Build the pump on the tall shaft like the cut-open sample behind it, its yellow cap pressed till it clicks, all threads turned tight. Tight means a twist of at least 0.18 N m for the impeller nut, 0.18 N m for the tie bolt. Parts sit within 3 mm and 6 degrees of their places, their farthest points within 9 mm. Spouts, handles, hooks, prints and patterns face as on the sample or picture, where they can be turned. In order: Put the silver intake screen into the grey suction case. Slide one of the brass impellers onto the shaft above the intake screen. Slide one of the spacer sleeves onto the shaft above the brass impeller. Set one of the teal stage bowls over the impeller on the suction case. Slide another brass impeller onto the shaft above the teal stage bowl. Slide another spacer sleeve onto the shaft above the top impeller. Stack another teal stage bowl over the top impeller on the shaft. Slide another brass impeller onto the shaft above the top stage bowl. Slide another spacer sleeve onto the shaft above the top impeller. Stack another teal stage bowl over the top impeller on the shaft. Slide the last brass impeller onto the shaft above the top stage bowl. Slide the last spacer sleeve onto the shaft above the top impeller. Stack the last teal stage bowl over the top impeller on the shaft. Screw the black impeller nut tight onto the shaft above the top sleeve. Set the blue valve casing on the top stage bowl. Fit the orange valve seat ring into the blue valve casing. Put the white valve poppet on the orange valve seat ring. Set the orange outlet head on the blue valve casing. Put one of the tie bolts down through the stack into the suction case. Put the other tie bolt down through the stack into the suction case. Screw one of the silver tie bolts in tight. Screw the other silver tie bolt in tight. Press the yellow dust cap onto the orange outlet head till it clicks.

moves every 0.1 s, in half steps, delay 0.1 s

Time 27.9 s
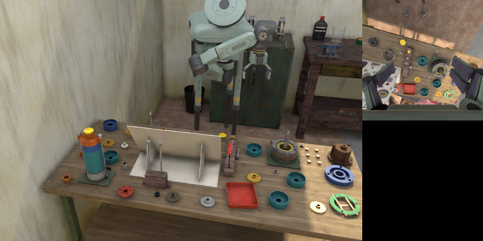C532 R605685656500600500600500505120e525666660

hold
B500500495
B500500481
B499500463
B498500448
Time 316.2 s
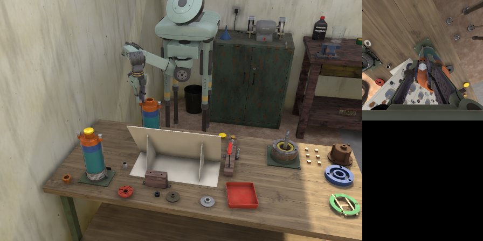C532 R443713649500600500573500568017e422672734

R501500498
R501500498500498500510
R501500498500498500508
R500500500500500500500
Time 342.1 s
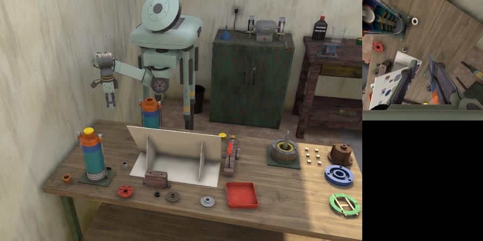C532 R411702611500600500474500597026e387674691

R525498513500462500500e502496507
R527496515500462500500e507484514
R528496513500462500500e502492507
R528498513501464498500
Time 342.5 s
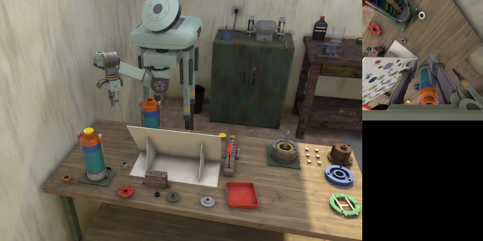C532 R418701614499600500444500583026e387673692

R528500513501462498500
R528498513500462500500
R527498515500462500500e502496504
R528498516500462500500e507484511
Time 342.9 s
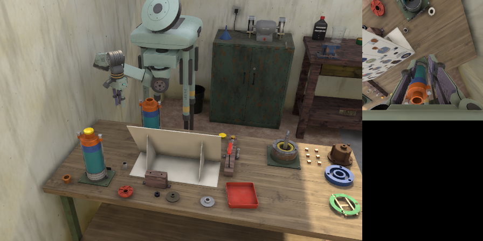C532 R423701617499600500426500567026e386675691

R528498516500462500500e503492505
R528498513501462498500
R527500512501464498500
R528498513500464500500e498506493
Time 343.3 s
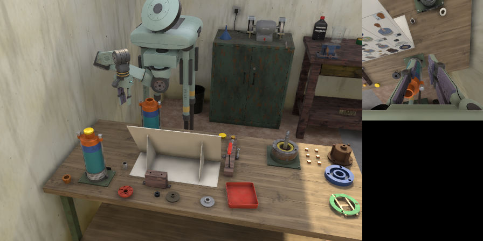C532 R429701620499600500409499542026e387674692

R528498516500462500500e505488507
R528498513501462498500e505488504
R528500513501462498500e499502494
R528500513500462500500
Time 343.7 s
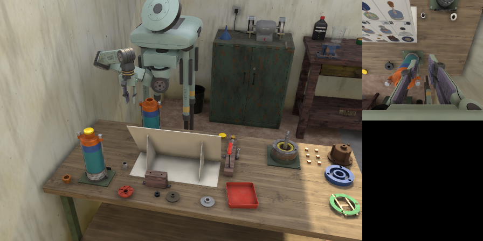C532 R435700623499600500401499515026e387673692

R527500515500462500500
R527500515501462498500e503494500
R528500513501462498500e506484505
R528500513500462500500
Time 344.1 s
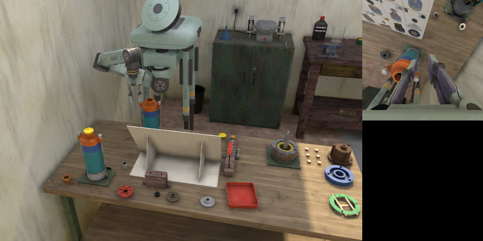C532 R441700626500600500401500486026e387674690

R530500514500462500500
R528500513500462500500
R527500515500462500500e500500490
R528500516501462498500e506486502
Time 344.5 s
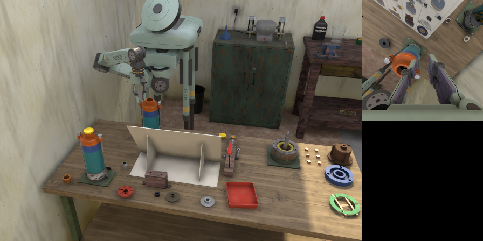C532 R448700630499600500411499455026e387674686

R530500514501462498500e505492494
R528500513500464500500
R528502513500462500500
R528502513501462498500
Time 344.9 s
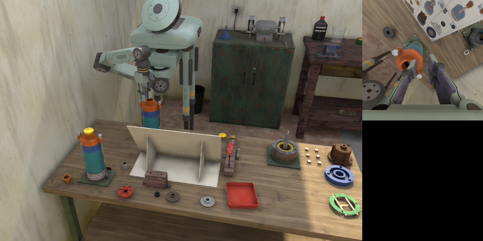C532 R454700633499600500427499431026e388674683

R528502513501464498500
R530502514500462500500e505490491
R530502514500462500500e508480499
R527502515500464500500
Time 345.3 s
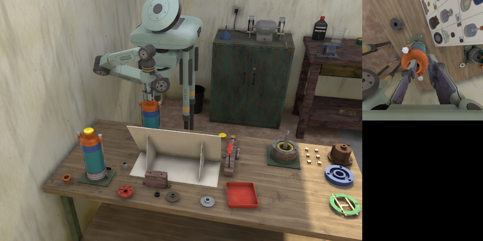C532 R460701636500600500447500415026e389674679

R527504512501464498500
R528506513501462498500
R527508515500462500500
R524510515500462500500e505508475
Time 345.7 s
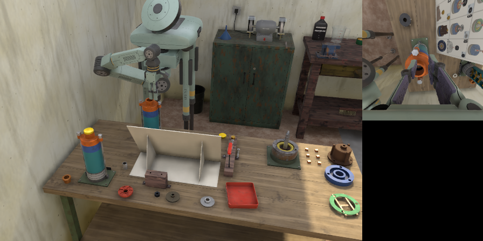C532 R467702639500600500477500403026e391675672

R521512512500464500500e505492497
R518512510500468500500e503492500
R514510509501476498500
R507508504501488498500
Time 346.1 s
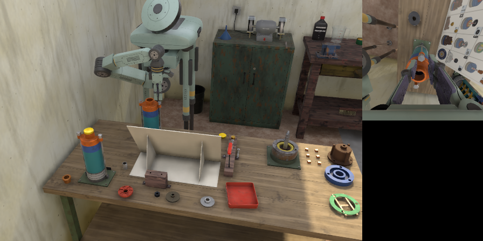C532 R471704642500600500499500400026e391674671

hold
R500500500
hold
hold
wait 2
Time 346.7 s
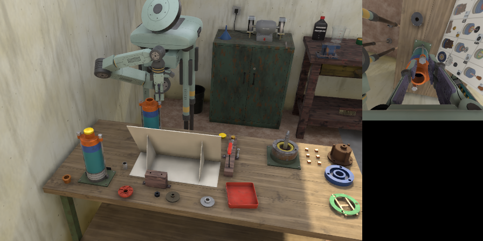C532 R472705642500600500505500400026e391675670

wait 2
R499514502
R499530502
R500536500
R500532500
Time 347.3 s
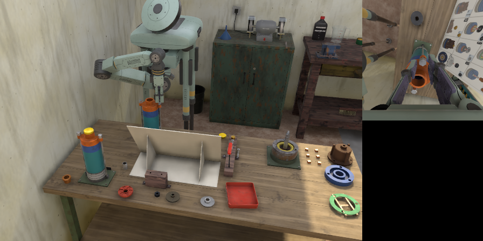C532 R471709642500600500505500400026e391677670

R500518500
hold
hold
R500500500500460500500e500502497
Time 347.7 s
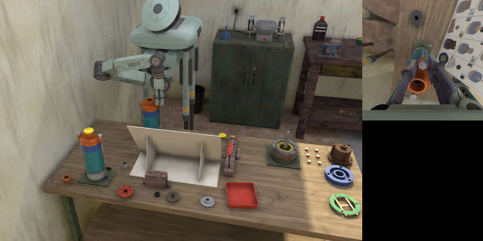C532 R471712642500600500505500400026e390679670

R500500503500422500500e500502497
R500500503500410500500e500502497
R499500502500406500500e498506496
R499500502500408500500e498498506
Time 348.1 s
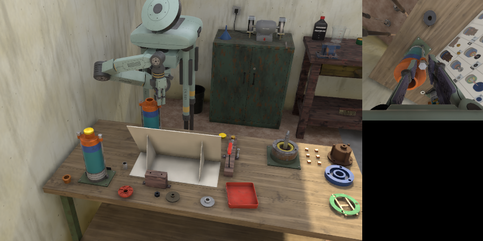C532 R471712643500600500556500417026e390680669

R499500502500408500500e498492512
R497500503500408500500e498498506
R497500500500408500500e497504500
R497500500500408500500e499502502
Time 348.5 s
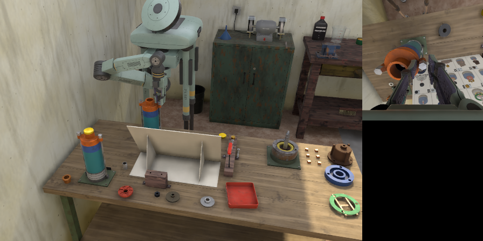C532 R471712643500600500596500473026e390679670

R497500500500408500500e499502502
R497500500500406500500e499502502
R498500499500412500500e498506496
R498500499500448500500
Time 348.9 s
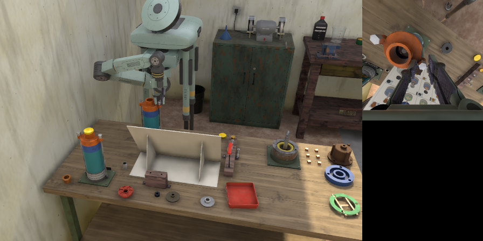C532 R470713643500600500591500541026e389680670

R500500500500482500500
hold
R500500500500500500481
hold
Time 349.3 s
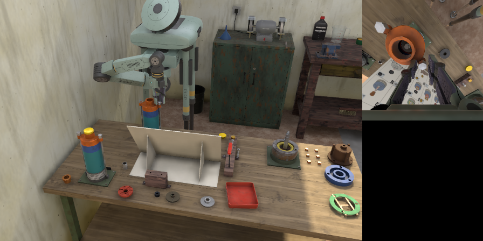C532 R470712643500600500584500554026e389681669

hold
hold
hold
hold
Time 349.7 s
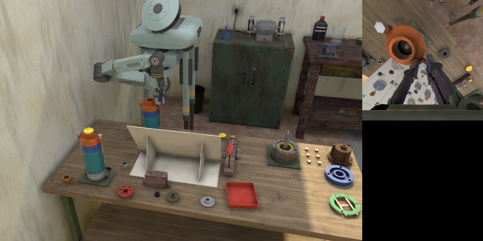C532 R470712643500600500584500554018e389681669

hold
hold
R500500500500506500500
R500500500500542500500e503466534
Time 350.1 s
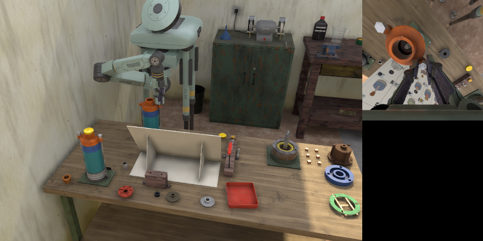C532 R470712643500600500584500554017e389681669

R502500501500578500500
R503500500500594500500e512434567
R503500500500598500500e513452547
R503500500500600500500e508476522
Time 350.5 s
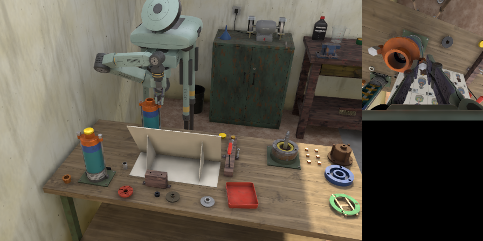C532 R471713643500600500600500500017e390671679

R501500498500598500500e502494504
R501500498500598500500e501500496
R501500498500598500500e499504492
R501500498500600500500e499504492
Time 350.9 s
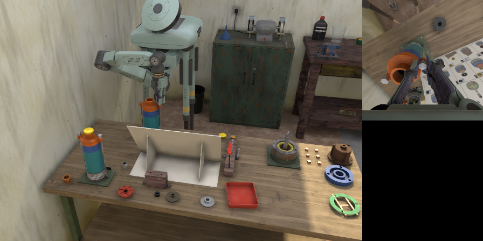C532 R471713643500600500574500433017e391669681

R500500497500600500500e503496503
R500500497500596500500e502496504
R500500497500596500500e500502497
R500500497500600500500e498504493
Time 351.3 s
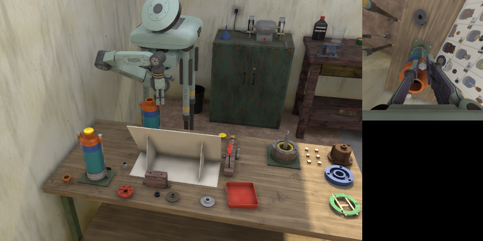C532 R472713642500600500509500400017e391668681

R498500499500598500500e500500500
R498500499500598500500e500498503
R498500499500592500500e498506496
R498500499500556500500e498508493
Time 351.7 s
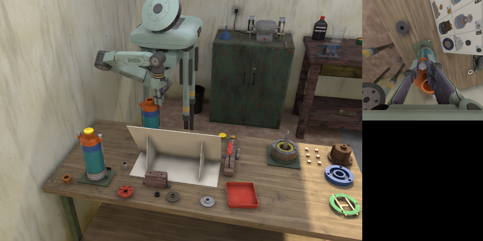C532 R471713642500600500439500421017e391668680

hold
hold
hold
R499500502501500498510
R499500502500500500507
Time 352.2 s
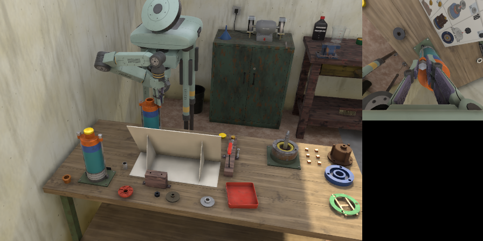C532 R471713642500600500427500432017e391669680

hold
hold
R501500498501476498500
R502500501501434498500
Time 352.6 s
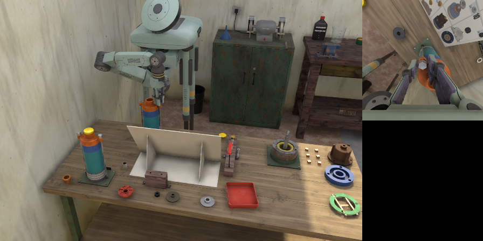C532 R471713642500600500427499432024e391669680

R502502501500406500500
R502502501500398500500e498536459
R500500503500396500500e500510487
R499498504499398502500e501504493
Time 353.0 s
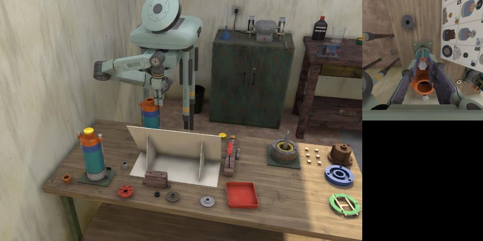C532 R472713642501600500481500402024e390679670

R500500503500394500500e501504496
R499502502500394500500e500500503
R499500502500398500500e499496504
R499500502500396500500e499496504
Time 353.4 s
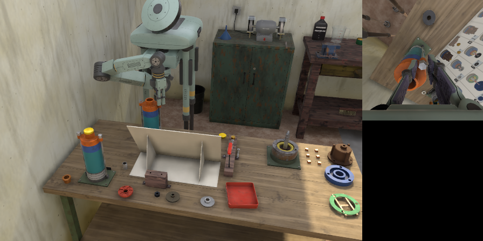C532 R471713643500600500555500416024e390680669

R499500502500396500500e499498504
R497500500500394500500e499500504
R497500500500394500500e499498504
R497500500500398500500e499498504
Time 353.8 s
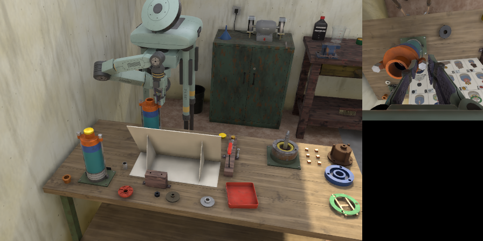C532 R471713643500600500598500480024e389680670

R497500500500396500500e499498504
R497500500500394500500e499518486
R498500499500420500500e500520482
R500500497500460500500
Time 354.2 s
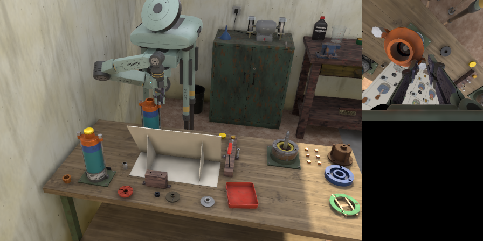C532 R470713643500600500584500555024e389681669

R500500500
hold
R500500500500502500483
hold
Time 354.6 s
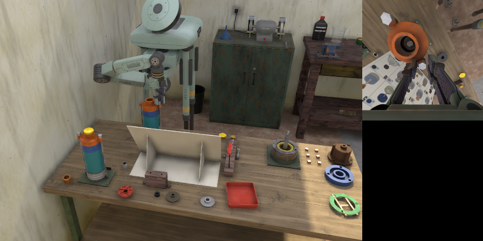C532 R470713643500600500573500569024e389682668

R500500500500500500500
hold
hold
hold
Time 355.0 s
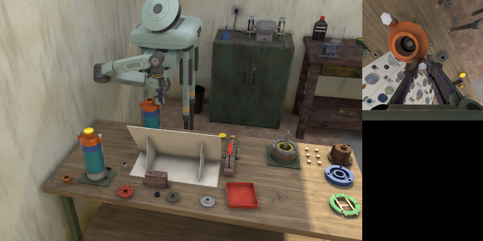C532 R470713643500600500573500568018e389682668

hold
hold
R502500501500524500500
R502500501500566500500e502452551
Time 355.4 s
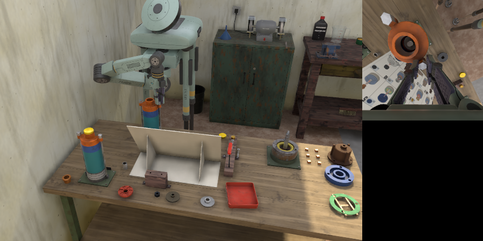C532 R470713643500600500573500568017e389682668

R502500501500594500500
R502500501500604500500
R503500500500604500500e513452544
R503500500500604500500e507478516
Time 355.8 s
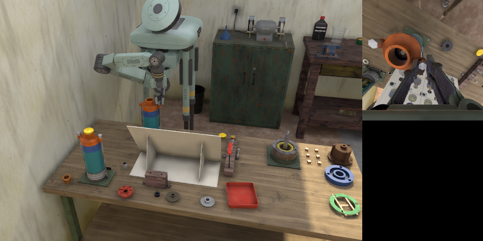C532 R471713643500600500600500505017e391669682

R503500500500606500500e503496500
R503500500500606500500e501502496
R503500500500604500500e502500494
R501500498500604500500e501500496
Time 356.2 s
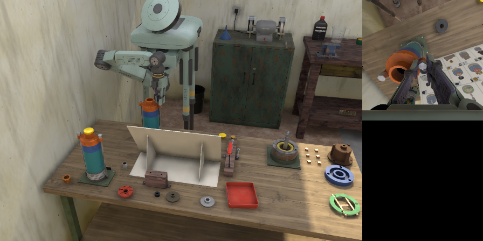C532 R471713643500600500580500440017e391668682

R501500498500604500500e501500496
R501500498500606500500e501502496
R501500498500606500500e499504494
R500500497500602500500e499504494
